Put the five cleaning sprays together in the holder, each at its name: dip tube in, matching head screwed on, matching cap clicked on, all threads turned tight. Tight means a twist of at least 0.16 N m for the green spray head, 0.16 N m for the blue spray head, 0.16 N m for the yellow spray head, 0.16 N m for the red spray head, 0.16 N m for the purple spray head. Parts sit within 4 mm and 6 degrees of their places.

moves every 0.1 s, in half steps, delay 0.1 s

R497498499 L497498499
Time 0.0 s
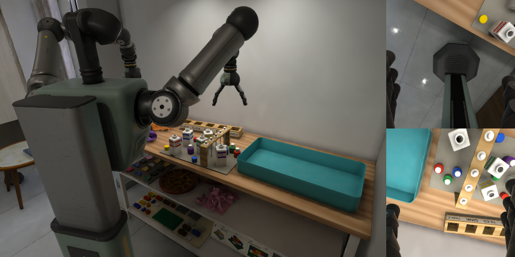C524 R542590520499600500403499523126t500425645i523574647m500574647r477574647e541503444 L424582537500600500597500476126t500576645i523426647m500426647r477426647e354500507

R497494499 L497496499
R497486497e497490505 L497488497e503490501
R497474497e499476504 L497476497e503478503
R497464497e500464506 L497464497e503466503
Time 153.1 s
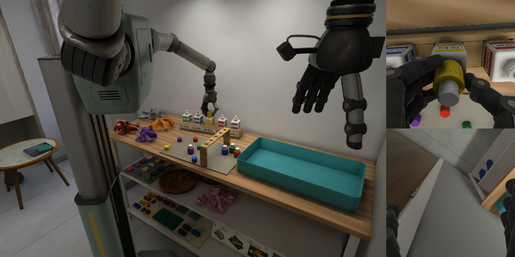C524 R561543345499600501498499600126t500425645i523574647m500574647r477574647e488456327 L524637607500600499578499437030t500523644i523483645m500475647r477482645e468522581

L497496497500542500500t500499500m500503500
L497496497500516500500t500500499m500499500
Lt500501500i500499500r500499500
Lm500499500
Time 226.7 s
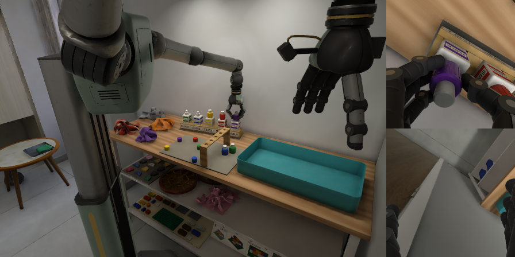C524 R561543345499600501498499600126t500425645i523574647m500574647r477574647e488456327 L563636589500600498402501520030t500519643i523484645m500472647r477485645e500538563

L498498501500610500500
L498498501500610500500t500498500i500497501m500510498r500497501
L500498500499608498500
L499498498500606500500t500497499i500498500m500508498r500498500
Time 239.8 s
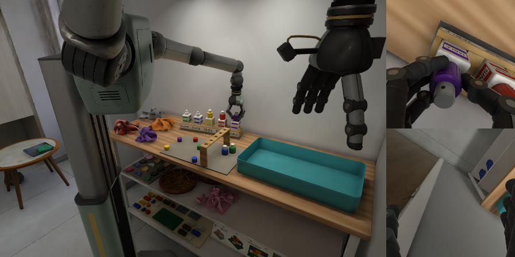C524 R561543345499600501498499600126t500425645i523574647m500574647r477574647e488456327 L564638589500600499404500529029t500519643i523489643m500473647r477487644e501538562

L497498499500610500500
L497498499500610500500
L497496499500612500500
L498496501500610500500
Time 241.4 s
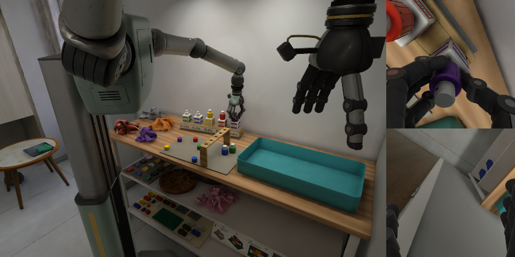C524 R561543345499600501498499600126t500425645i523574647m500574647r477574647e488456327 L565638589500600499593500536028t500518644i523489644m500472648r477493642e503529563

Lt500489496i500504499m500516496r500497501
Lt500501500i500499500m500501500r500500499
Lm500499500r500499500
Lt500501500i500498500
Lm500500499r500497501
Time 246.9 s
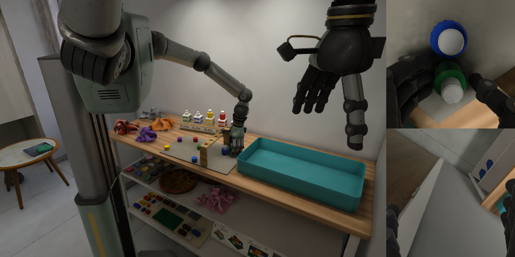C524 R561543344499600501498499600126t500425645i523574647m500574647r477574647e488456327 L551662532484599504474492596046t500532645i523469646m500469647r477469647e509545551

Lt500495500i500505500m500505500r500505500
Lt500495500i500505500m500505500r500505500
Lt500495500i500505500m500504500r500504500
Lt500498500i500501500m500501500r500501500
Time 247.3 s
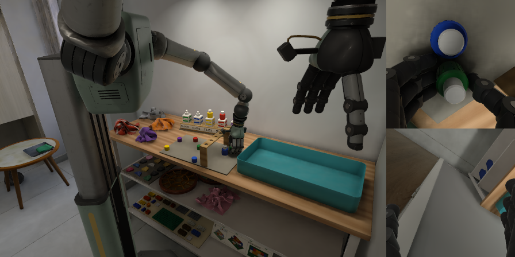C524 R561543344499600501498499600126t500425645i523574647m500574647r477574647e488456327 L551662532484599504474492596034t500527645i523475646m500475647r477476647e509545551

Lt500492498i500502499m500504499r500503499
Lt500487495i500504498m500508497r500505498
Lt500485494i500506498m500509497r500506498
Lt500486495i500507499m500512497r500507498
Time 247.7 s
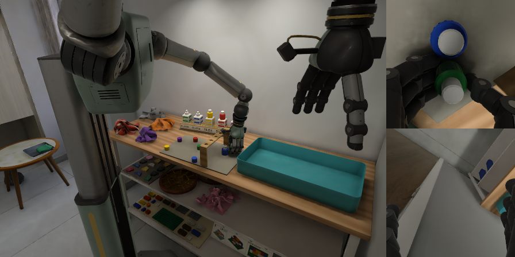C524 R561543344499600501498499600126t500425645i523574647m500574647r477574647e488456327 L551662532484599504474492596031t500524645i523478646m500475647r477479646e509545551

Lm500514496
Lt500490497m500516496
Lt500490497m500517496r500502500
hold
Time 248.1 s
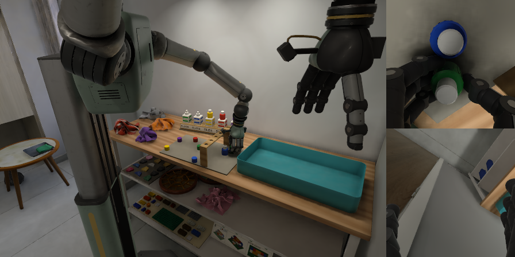C524 R561543344499600501498499600126t500425645i523574647m500574647r477574647e488456327 L551662532484599504474492596030t500520643i523485645m500473647r477485644e509545551

hold
Lt500490497m500515496
L500490500t500492498i500499500m500512497r500500501
L502476499502498499500t500493498i500498500r500499500
L504454499501488497500t500494499m500511498r500499500e502474514
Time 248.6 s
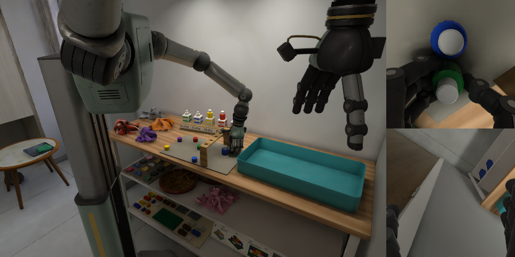C524 R561543344499600501498499600126t500425645i523574647m500574647r477574647e488456327 L551661532484599504474492596030t500521644i523485645m500473647r477486645e509544552

L506432500501476496500t500495499r500498500
L504418505501468496500i500498501m500513497
L501412510501464496500t500495499i500499501
L493414519501462497500
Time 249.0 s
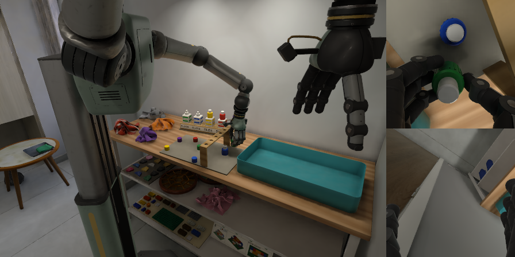C524 R561543344499600501498499600126t500425645i523574647m500574647r477574647e488456327 L553648532487599502459492591031t500522644i523483645m500474647r477484645e506537557

L484416530501462497500t500495499m500511497
L471428543501462497500t500495499m500509498r500499501e459458542
L461440554499462496500t500496499i500499500e449456545
L451456564499462496500r500499501e433466548
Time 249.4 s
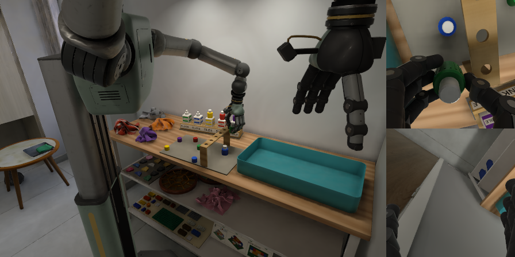C524 R561543344499600501498499600126t500425645i523574647m500574647r477574647e488456327 L549630540489599500433493573031t500523645i523482646m500474647r477483645e494526570

L443474572499462498500t500497499i500498500m500508498r500499500e430478543
L442488575499462498500r500499500
L442494575499462498500t500498499m500507498
L440498576500462500500t500496499m500510497
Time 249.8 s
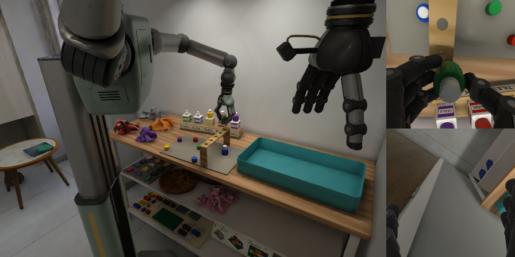C524 R561543345499600501498499600126t500425645i523574647m500574647r477574647e488456327 L539625553492600497416495554031t500523645i523481646m500474647r477482646e481523577

L442498575499462498500t500493498i500501500m500511497r500501500
L442498575499464498500t500490497i500503499m500511497r500503499
L440498576497462499500t500489497m500512497
L442498575497462499500t500490497
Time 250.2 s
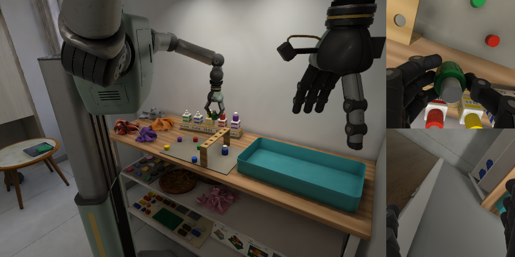C524 R561543345499600501498499600126t500425645i523574647m500574647r477574647e488456327 L525625572494600493403496525030t500523645i523482645m500475647r477483645e462520583

L441498577500462500500t500492498i500501500m500511497
L442498575498462501500t500494498m500510497r500499500
L440498576498462501500t500495499i500499501
L442498575498462501500t500496499i500498501m500509498r500498501
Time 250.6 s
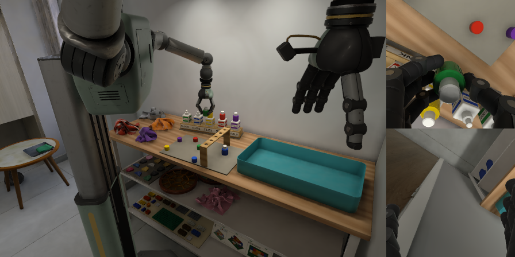C524 R561543345499600501498499600126t500425645i523574647m500574647r477574647e488456327 L513625588497599490400496497031t500523645i523483645m500474647r477484645e450518584

L440498576498462501500
L442496575498462501500t500497499
L442496575498462501500i500499500m500508498r500499500
L442498575498462501500i500499500r500499500
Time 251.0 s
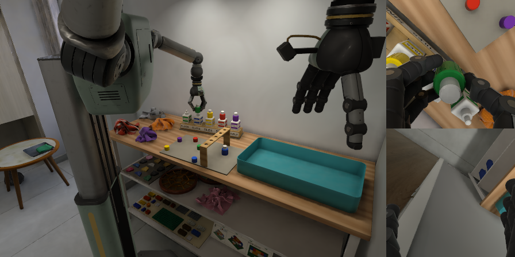C524 R561543345499600501498499600126t500425645i523574647m500574647r477574647e488456327 L502625603499599487404495472031t500523645i523482646m500475647r477483646e445516584

L442498575498462501500m500508498
L444498570496464501500t500495499m500510498
L450496562497468503500t500494499i500501500r500501500
L463500547499476503500t500493498m500510497
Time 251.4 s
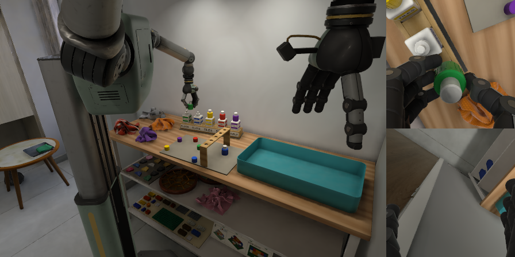C524 R561543345499600501498499600126t500425645i523574647m500574647r477574647e488456327 L489625621502599484418493444031t500524645i523481646m500475647r477482646e444516584

L476504529500484500500
L486506515500492500500m500509498
Lt500495499m500508498
Lt500496499i500499500r500499500
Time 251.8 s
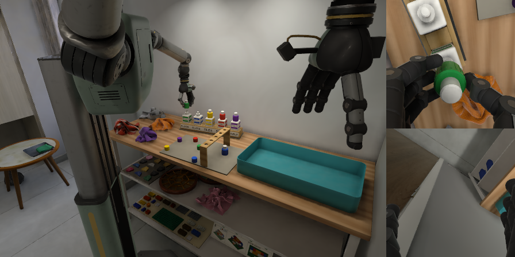C524 R561543345499600501498499600126t500425645i523574647m500574647r477574647e488456327 L485626627503599483424491436031t500523645i523482646m500475647r477483646e446517584

Lt500497499m500507498
hold
L497500499i500499500
L496506499501500497500t500495499m500509498
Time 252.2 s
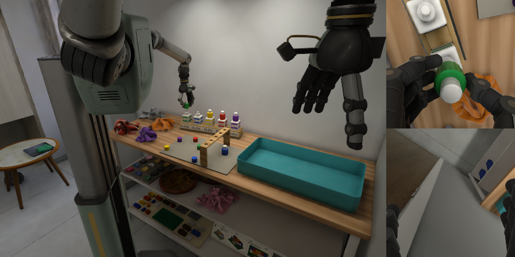C524 R561543345499600501498499600126t500425645i523574647m500574647r477574647e488456327 L485626627503599484424491436031t500524645i523481646m500475647r477482646e446517584

L495512497503500495500t500492498i500501500m500510498r500501500
L496514495502500493500t500491498i500502500r500502500
L499516496
L497518497t500494499i500501500m500509498r500501500
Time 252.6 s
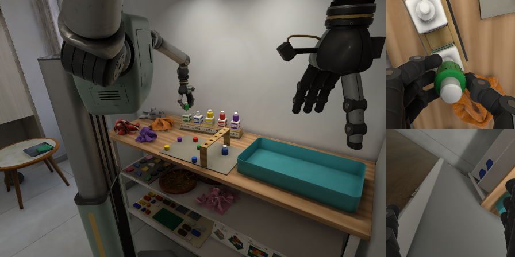C524 R561543345499600501498499600126t500425645i523574647m500574647r477574647e488456327 L484629627506599485424495436031t500523645i523482646m500475648r477483646e444517584

L499520498t500496499i500499500m500508498r500499500
L497520499t500498499i500498500r500498500
L497516499m500507498
L497512499t500498499i500498500m500506498r500498500
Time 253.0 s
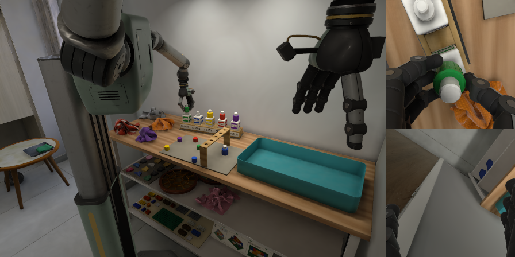C524 R561543345499600501498499600126t500425645i523574647m500574647r477574647e488456328 L484634627506599484424494436031t500524645i523481646m500475648r477483646e447519584

L499506498501514497500
L499502498501540497500t500495499i500501500m500508498r500500501
L499498498500556500500t500491498i500502500m500509498r500502500
L499498498500556500500t500488496i500504499m500511497r500504499
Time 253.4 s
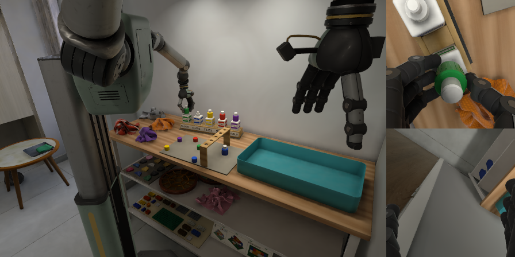C524 R561543345499600501498499600126t500425645i523574647m500574647r477574647e488456327 L484636627504599484413496451031t500524645i523480646m500476647r477481646e450520584

L499498498500554500500t500490497m500510497
L499498498500552500500t500493498i500501500m500509498r500501500
L499498498500552500500t500496499i500499500m500508498r500499500
L499498498500552500500t500497500i500498501r500498501
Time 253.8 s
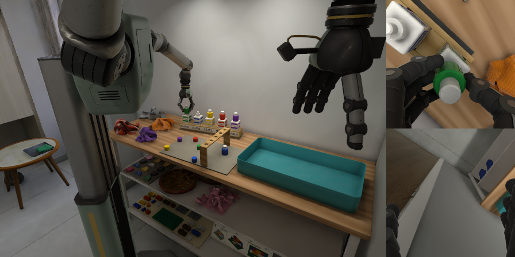C524 R561543345499600501498499600126t500425645i523574647m500574647r477574647e488456327 L484636627498599484401496489030t500523645i523483645m500475647r477484645e454522583

L499498498500552500500t500498500i500497501m500507499r500497501
L499498498500552500500m500506499
L499498498502552499500
L499498498502552499500t500498499
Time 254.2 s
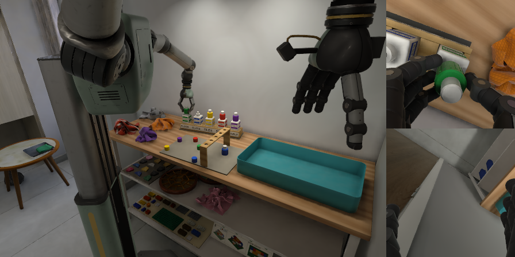C524 R561543345499600501498499600126t500425645i523574647m500574647r477574647e488456327 L485636627492599486404497528031t500524646i523480646m500475647r477482646e456523583

L499498498500550500500i500499500m500505499r500499500
L499498496500550500500
L499498496500552500500i500499500
L497498499500552500500t500495499i500501500m500507499r500501500
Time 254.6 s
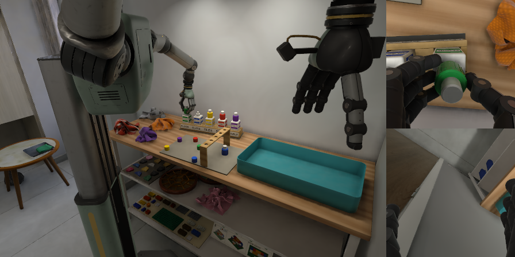C524 R561543345499600501498499600126t500425645i523574647m500574647r477574647e488456327 L485636627488599490421497562032t500525645i523480646m500475647r477481646e456523583

L497498499500550500500t500493498m500508498r500502499
L497498497500550500500t500492498i500502499
L499498496502552499500t500493498
L499498496502552499500t500495499m500507498
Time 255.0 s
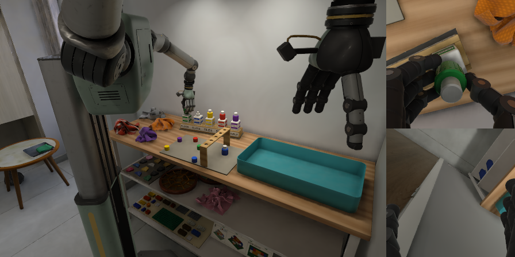C524 R561543345499600501498499600126t500425645i523574647m500574647r477574647e488456327 L485636627486599495446497584031t500524645i523480646m500475647r477482646e455522583

L497498499500552500500t500496499i500499500r500499500
L497498499501550502500
L499498496500550500500m500507498
L499500496500552500500
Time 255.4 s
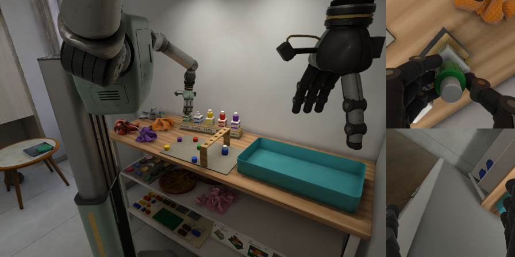C524 R561543345499600501498499600126t500425645i523574647m500574647r477574647e488456327 L485636627485599502486496599031t500524645i523481646m500475647r477482646e452520584

L497498499502552499500t500495498i500501500m500509498r500501500
L497498497502550499500t500494498
L497498497500552500500m500510498
Re505500503 L497498499500552500500t500493498r500501500e481500500
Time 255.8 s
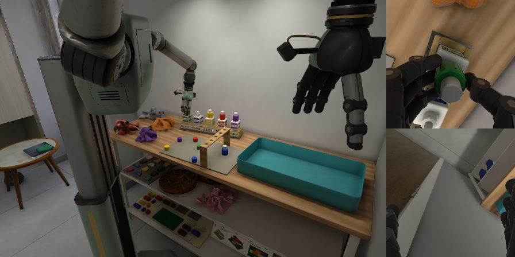C524 R561543345499600501498499600126t500425645i523574647m500574647r477574647e488456327 L485636627488599508525496597031t500523645i523481646m500475647r477482646e448518584

L497500497500550500500
L499500496499554498500t500494498m500508498
L497498497500552500500
L497498499500552500500t500495499
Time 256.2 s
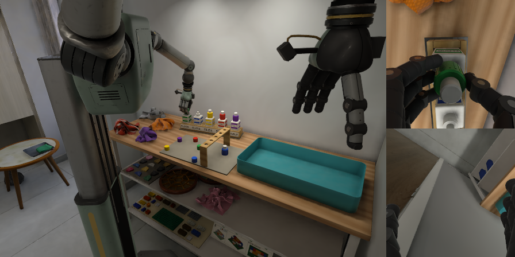C524 R561543345499600501498499600126t500425645i523574647m500574647r477574647e488456327 L485636627491599511555495583031t500523645i523482645m500475647r477483646e444518584

L497498499502552499500r500499500
L497498499502552499500t500496499m500508498
L497498497500550500500i500499500
L497500499499550498500
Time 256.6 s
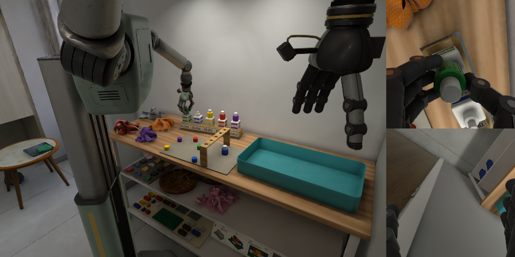C524 R561543345499600501498499600126t500425645i523574647m500574647r477574647e488456327 L485636627497599515586495552031t500523645i523482645m500475647r477483646e440516583

L497500499499552498500
L497498499500552500500e487498500
L497500499500550500500t500494498i500501500m500510497r500501500
L497500499500552500500
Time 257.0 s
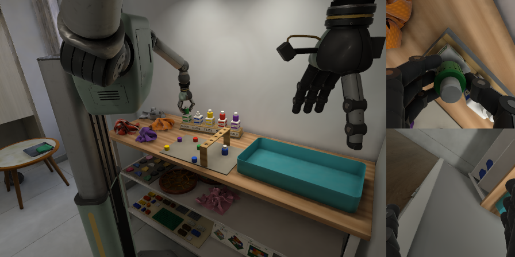C524 R561543345499600501498499600126t500425645i523574647m500574647r477574647e488456328 L485636626502599514598495521031t500523645i523481646m500475647r477482646e437515583

L497498499502552499500
L497498499501552497500t500493498r500501500
L497500499499552498500
L497500499500552500500m500510498
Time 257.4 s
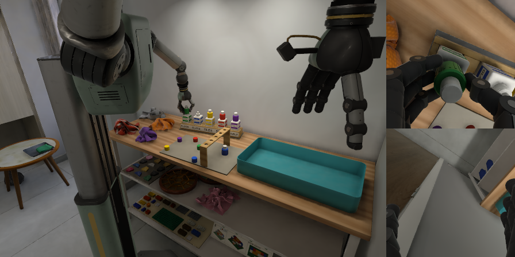C524 R561543345499600501498499600126t500425645i523574647m500574647r477574647e488456328 L485636626508599513598494482030t500523645i523482645m500475647r477483646e435513583

L497498499500552500500t500494498m500509498e494502500
L497498499500552500500
L497500499500554500500t500494499m500508498
L496500499500560500500t500495499
